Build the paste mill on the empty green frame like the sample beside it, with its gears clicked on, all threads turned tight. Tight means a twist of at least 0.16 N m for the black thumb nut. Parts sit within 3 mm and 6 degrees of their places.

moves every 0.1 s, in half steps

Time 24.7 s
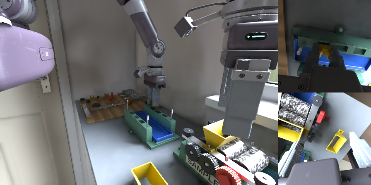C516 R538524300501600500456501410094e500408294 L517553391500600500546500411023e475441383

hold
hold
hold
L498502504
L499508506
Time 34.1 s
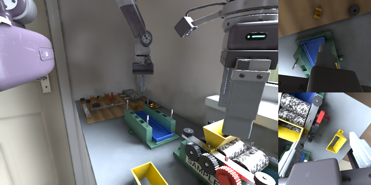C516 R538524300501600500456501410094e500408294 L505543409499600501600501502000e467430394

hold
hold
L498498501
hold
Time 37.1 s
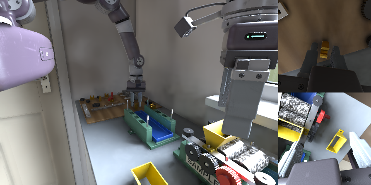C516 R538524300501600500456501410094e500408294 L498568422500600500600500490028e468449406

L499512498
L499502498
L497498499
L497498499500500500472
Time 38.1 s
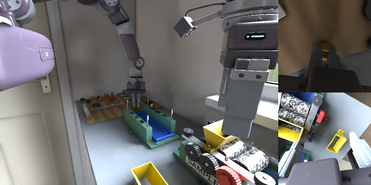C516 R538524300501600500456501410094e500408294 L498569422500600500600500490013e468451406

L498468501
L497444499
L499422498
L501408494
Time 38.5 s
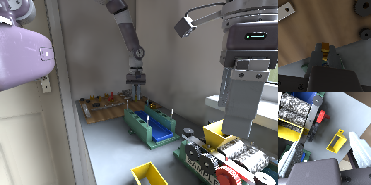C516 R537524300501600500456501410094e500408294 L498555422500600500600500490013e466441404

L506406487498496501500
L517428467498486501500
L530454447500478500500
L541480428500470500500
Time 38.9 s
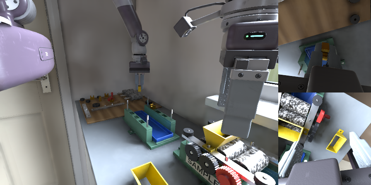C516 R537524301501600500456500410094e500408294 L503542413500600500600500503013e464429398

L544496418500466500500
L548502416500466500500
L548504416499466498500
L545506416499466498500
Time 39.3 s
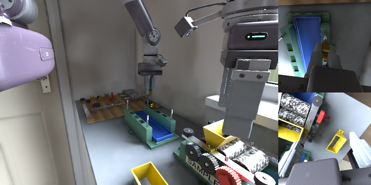C516 R538524300501600500456501410094e500408294 L514543395500600501596500529013e470431386

L543510419499466498500
L535526436499472498500
L525542457499482498500
L512540478499492498500
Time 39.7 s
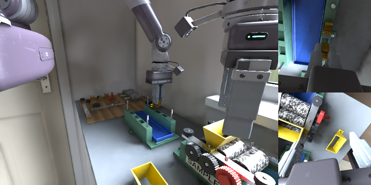C516 R538524300501600500456501410094e500408294 L521550382499600500589500546013e475439378

L503530493
L497516499
hold
hold
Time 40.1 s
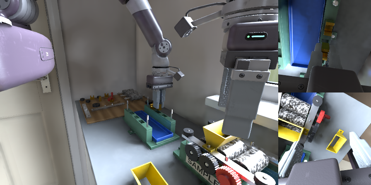C516 R538524300501600500456501410094e500408294 L521553382500600500589500546013e477442377

L498498501500498500500
hold
hold
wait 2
L496498501
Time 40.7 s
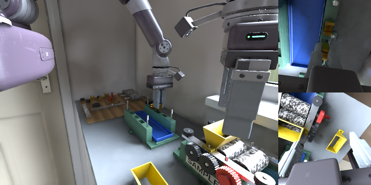C516 R538524300501600500456501410094e500408294 L521553382500600500588500547013e477442377

hold
L497498502
hold
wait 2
L497502499
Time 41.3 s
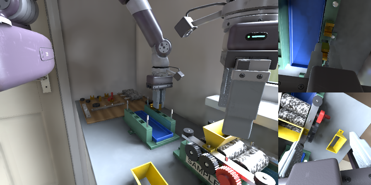C516 R538524300501600500456501410094e500408294 L521553382500600500589500547013e477442377

L496506501500502500500
L497506502
L497506502
L498508501
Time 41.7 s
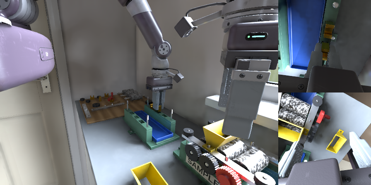C516 R538524300501600500456501410094e500408294 L521554382500600500589500546013e477444378

L498508501
L497504499
L496502498
L498502497
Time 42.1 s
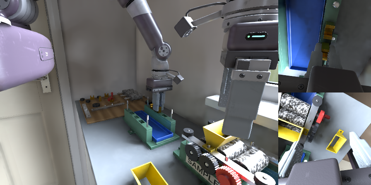C516 R538524300501600500456501410094e500408294 L521556382500600500589500546013e477445377

L497502495
L496504498
L496506501
L496514501
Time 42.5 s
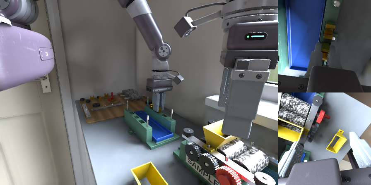C516 R537524300501600500456501410094e500408294 L521556382500600500589500546013e477445377

L496522501
L496524501
L496526501
L496526501
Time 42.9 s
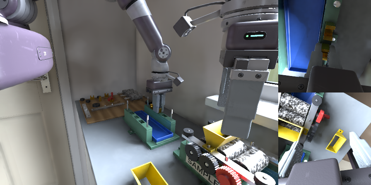C516 R537524300501600500456501410094e500408294 L521558382500600500589500546013e478447377

hold
hold
L496512501
L497500499
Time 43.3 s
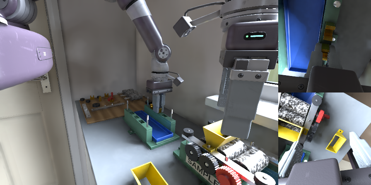C516 R537524300501600500456501410094e500408294 L521558382501600500589499546013e478447377

L497498499
L497498499500500500510
L497498499500500500509
hold
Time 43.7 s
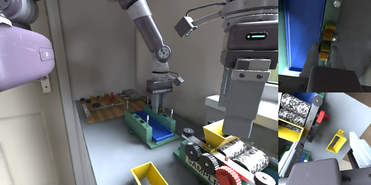C516 R538524300501600500456501410094e500408294 L521558382500600500589500546024e478446377

hold
hold
hold
L496496501
L496486501
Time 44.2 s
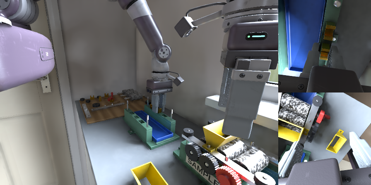C516 R538524300501600500456501410094e500408294 L521557382500600500589500546022e478446377

L497470502
L493448507
L485434514500502500500
L467448534
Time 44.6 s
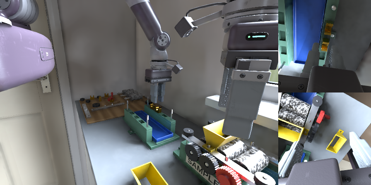C516 R538524300501600500456501410094e500408294 L519546384501600500589500545022e475437378

L447472554500504500500
L434492567500506500500
L428506573500506500516
L425512575501506502500
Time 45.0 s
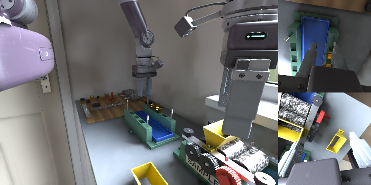C516 R538524300501600500456501410094e500408294 L505545399501600500591499542039e468430387

L423512576501506502500
L423512576
L423512576500504500500
L425512575500506500500
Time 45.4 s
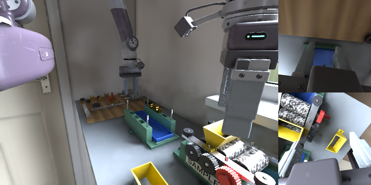C516 R538524300501600500456501410094e500408294 L489548416501600499592499538038e461429399

L423512576501508502500
L425512575501506502500
L425512575501506502500
L423512576501506502500
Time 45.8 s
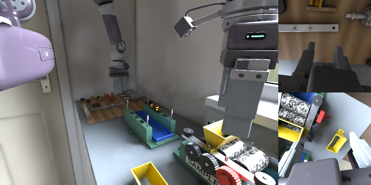C516 R537524301501600500456501410094e500408294 L473551433500600499594500534038e452430412

L428514573501506502500
L440520561
L454528547502502499500
L473532528502502499500
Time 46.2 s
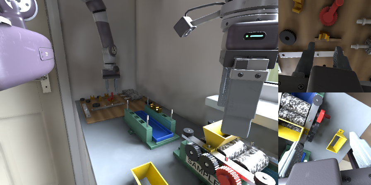C516 R537524301501600500456501410094e500408294 L461556445501600499595500531038e444434422

L489528509
L497516499
hold
hold
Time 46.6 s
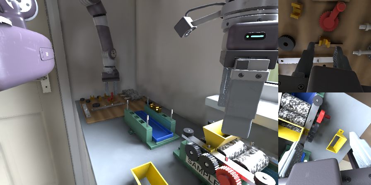C516 R538524301501600500456501410094e500408294 L461559445500600500595500531038e444438424

hold
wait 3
L501498497
hold
hold
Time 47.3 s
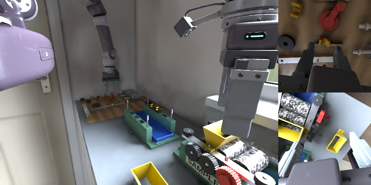C516 R537524301501600500456501410094e500408294 L461559445500600500595500531038e444437424

hold
L500508500
L498520501500502500500
L497532499
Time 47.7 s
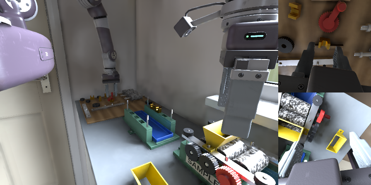C516 R537524301501600500456501410094e500408294 L461562445500600500595500530038e445440425

L497538499
L497534499
L497522499
L499510498
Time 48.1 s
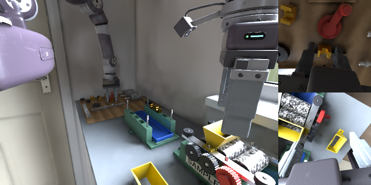C516 R537524301501600500456501410094e500408294 L461569446500600500595500530038e446446426

L499502498
hold
L499498498500500500462
L499498498
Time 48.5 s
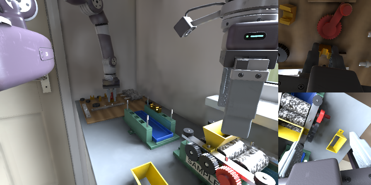C516 R537524301501600500456501410094e500408294 L461569445500600500595500530023e446447426

hold
hold
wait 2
L499484498
L501472494500502500500
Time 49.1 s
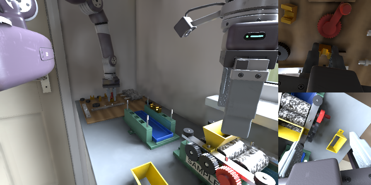C516 R537524301501600500456501410094e500408294 L461568445500600500595500530023e446446426

L514462481500510500500
L529460464500520500500
L545466449500528500500
L553476439500532500500
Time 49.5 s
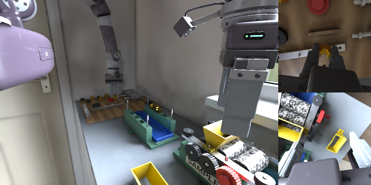C516 R537524301501600500456500410094e500408294 L469560437500600500599500514023e450438420

L555482435500536500500
L557482434499536498500
L557482434497536499500
L555482435497536499500
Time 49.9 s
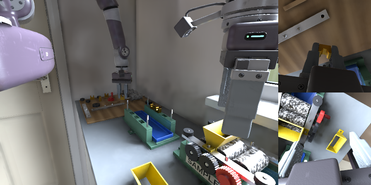C516 R538524301501600500456500410094e500408294 L480557424500600500599500490023e458435409

L557482434499536498500
L557482434500536500500
L557482437500536500500
L557482437497536499500
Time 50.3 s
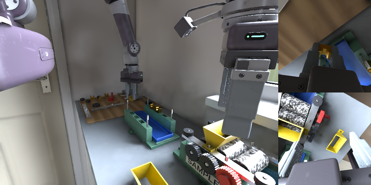C516 R538524300501600500456501410094e500408294 L493553410499600501593501463023e465433397

L558482436497536499500
L555482435499536498500
L555482435499536498500
L555482435499536498500
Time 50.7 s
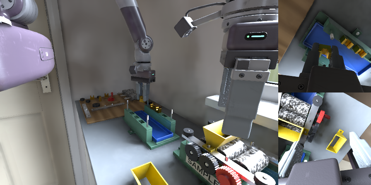C516 R538524300501600500456501410094e500408294 L507549394500600500577500437023e470433386

L557482437499534498500
L559482437500536500500
L558484438500536500500
L553490439497534499500
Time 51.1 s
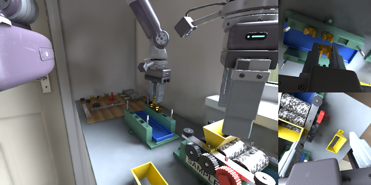C516 R538524300501600500456501410094e500408294 L520546380499600501557501418023e474435376

L543508448497528499500
L531528463499520498500
L517534482499510498500
L502530496499504498500
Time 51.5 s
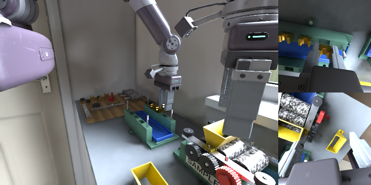C516 R538524300501600500456501410094e500408294 L526550373499600500546500411023e478443371

L497516502
hold
L498498501
hold
hold
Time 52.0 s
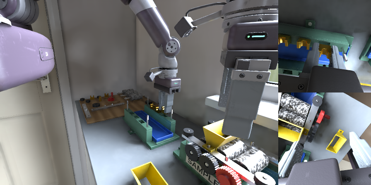C516 R538524300501600500456501410094e500408294 L526553373500600500546500411023e478445372

L497502502
L497506502500498500500
L498508501
L498506501
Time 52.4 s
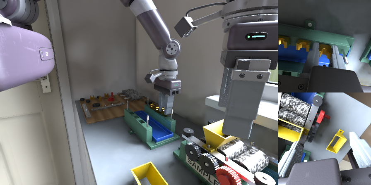C516 R538524300501600500456501410094e500408294 L526555373499600500547500412023e479447372

L498506501
L498508501
L496506501
L493504500
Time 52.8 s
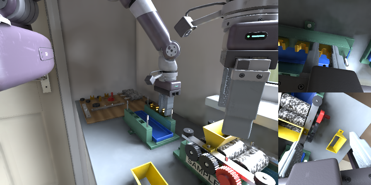C516 R537524300501600500456501410094e500408294 L527556373500600500547500412023e479448372

L491504501
hold
L491506501
L494510502
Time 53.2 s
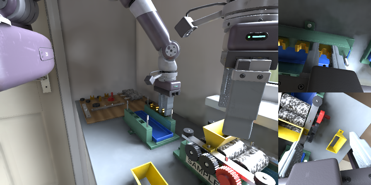C516 R538524300501600500456501410094e500408294 L526556373501600500547500412023e479447372

L494518502
L494526502
L494534502
L494538502
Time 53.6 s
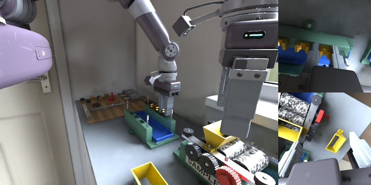C516 R537524300501600500456501410094e500408294 L526556373501600500547500411024e479449372

L494538502
hold
R501500502 L501502502500500500500
hold
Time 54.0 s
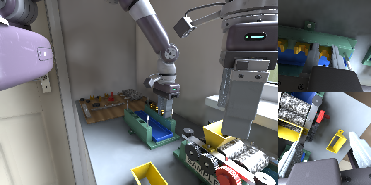C516 R537524300501600500456501410094e500408294 L526558373500600500546500411023e479450372

hold
hold
hold
L501500502
L500498500
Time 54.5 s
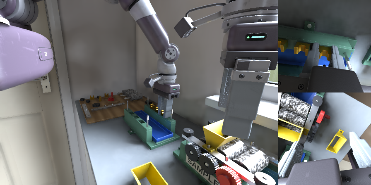C516 R538524300501600500456501410094e500408294 L526558373500600500546500411023e479449372

L498496501
L498494501
L498486501
L500476500
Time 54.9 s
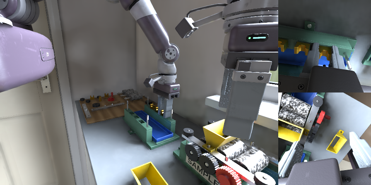C516 R538524300501600500456501410094e500408294 L526557373500600500546500411023e479449372

L500468500
L498472501
L496488501
hold
